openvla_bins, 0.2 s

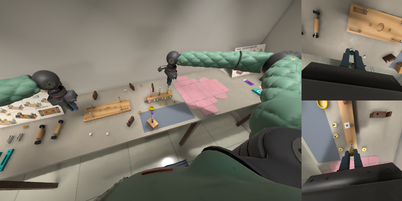R 147 -141 816, 0 65 76, -35 -71 61, 13. L -460 48 602, 0 65 76, 95 -23 20, 14. Base. Head -17 49. Camera 695, 0 -65 -76

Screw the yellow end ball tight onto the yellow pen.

128 128 128 127 179 189 7 128 128 128 128 128 128 21 128 128 128 128 128
